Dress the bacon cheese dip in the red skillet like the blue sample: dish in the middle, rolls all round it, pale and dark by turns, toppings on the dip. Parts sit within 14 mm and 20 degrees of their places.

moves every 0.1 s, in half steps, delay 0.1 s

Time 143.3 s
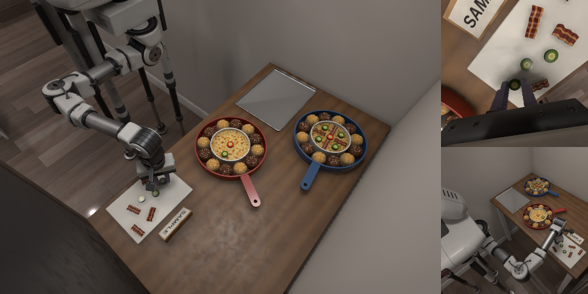C557 R449700344500600500404500472025e373649393

R544444537500476500500
R565464553500474500500
R580484566502474501500
R584494569502474501500
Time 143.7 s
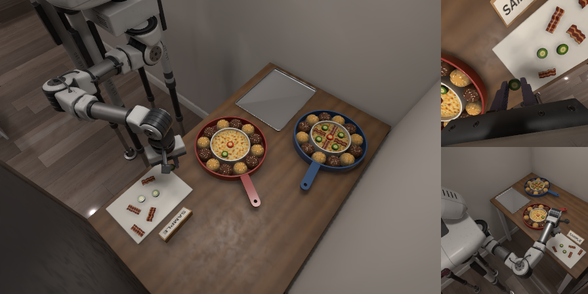C557 R459690353500600499410500456025e377644391

R586500572500472500500
R586502572501470498500
R586506572501470498500
R585510570500472500500
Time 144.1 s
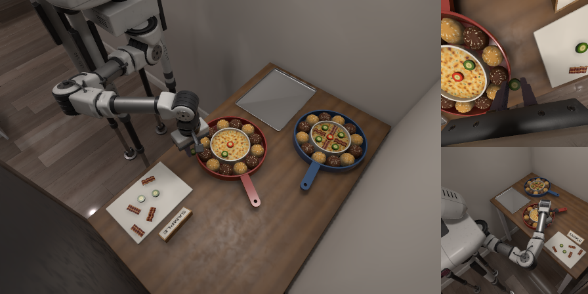C557 R477690368500600500421500439025e387642386

R584514569500474500500e570508472
R577516564500474500500
R559514548501480498500
R539510531501488498500
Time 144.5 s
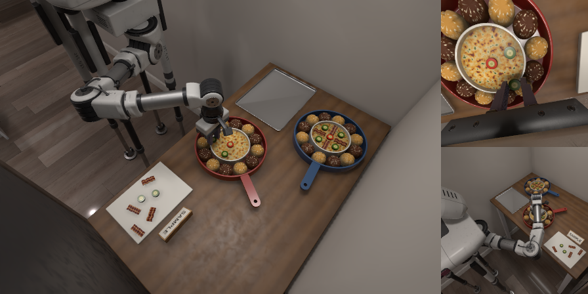C557 R493693381500600500434499425025e402643381

R518506516
hold
R500500500500500500500
hold
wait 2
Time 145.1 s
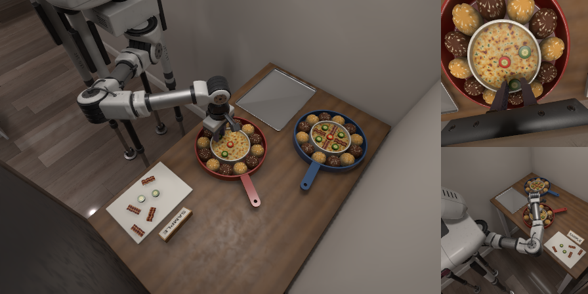C557 R497694384500600500437500423025e407643379

R500510500
R500520500
R500526500
R500524500500500500505
R500516500
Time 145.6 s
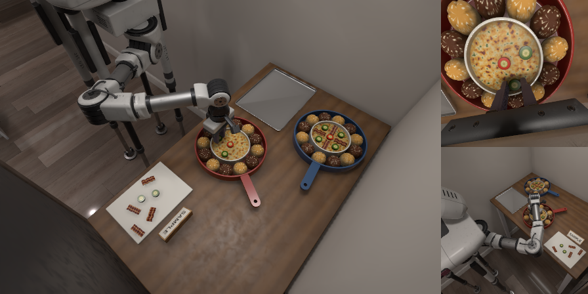C557 R497697384500600500437500423025e407645379

hold
hold
hold
hold
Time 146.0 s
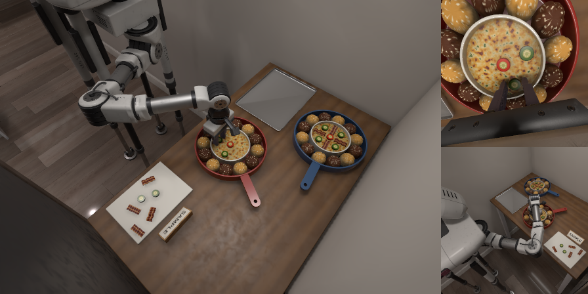C557 R497699384500600500437500423030e407646379

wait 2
R498486499
R497470498500500500507
R487460488
R472460474
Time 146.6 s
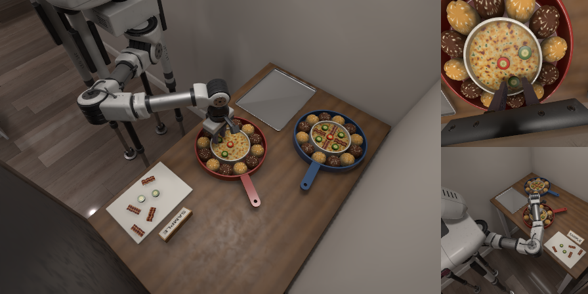C557 R496695384500600500437500423030e407644379

R451470455
R433482439
R423492429
R420498427
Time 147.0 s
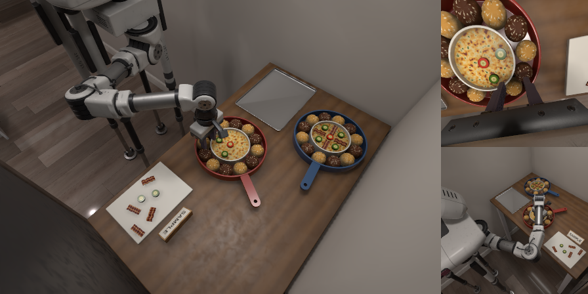C557 R485689374500600500437500423037e398642382

R420500427
R421500425e453514520
R421502425e455512521
R421504428e461514519
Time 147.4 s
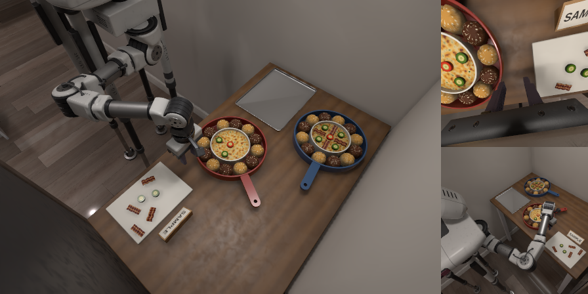C557 R469689358501600500437501423037e386645387

R421510428499500502500
R423516429
R426520431
R431522435
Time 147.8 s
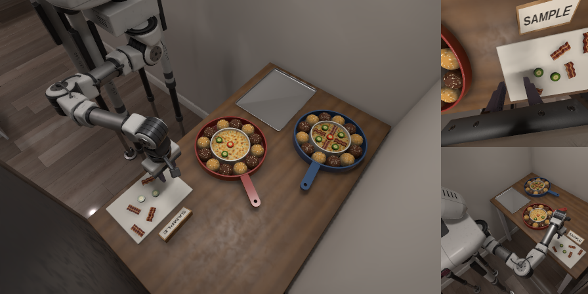C557 R453692343500600500437500423037e378647390

R447518451
R466512468
R485506487
R496502495
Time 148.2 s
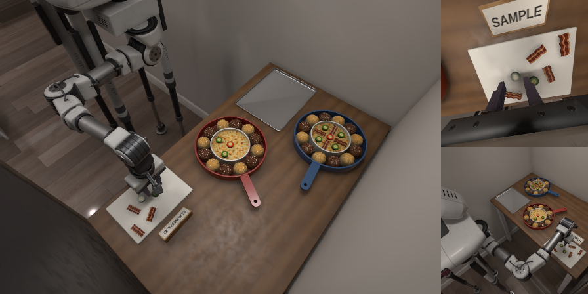C557 R443695334500600500437500423037e375650392

hold
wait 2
R500508500
R502518501
R502532501
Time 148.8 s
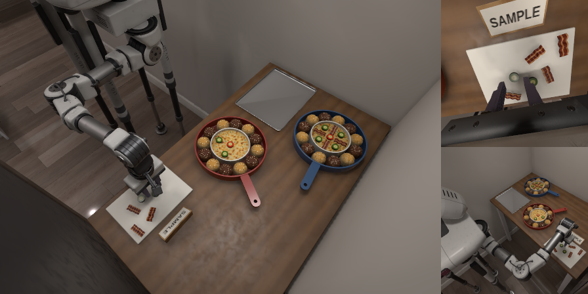C557 R443696334500600500437500423037e375650392

R500538500
R499534502
R499524502
R500512500
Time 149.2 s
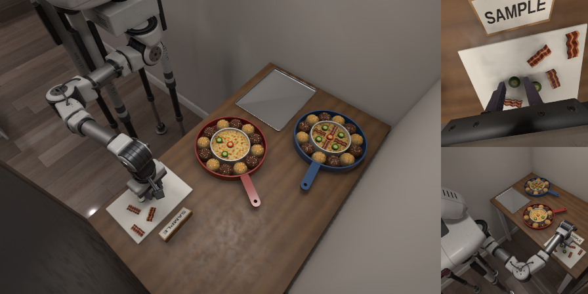C557 R443703334500600500437500423037e374653392

hold
hold
R500500500500500500488
hold
hold
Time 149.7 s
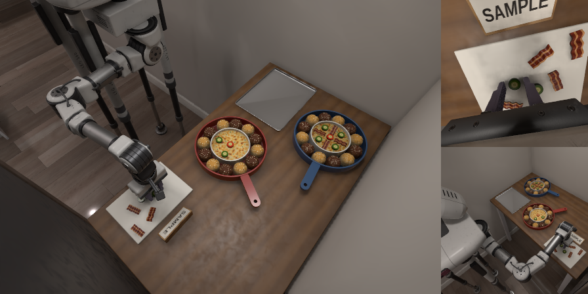C557 R443704334500600500437500423037e374654392

hold
hold
hold
R500484500
R502468501
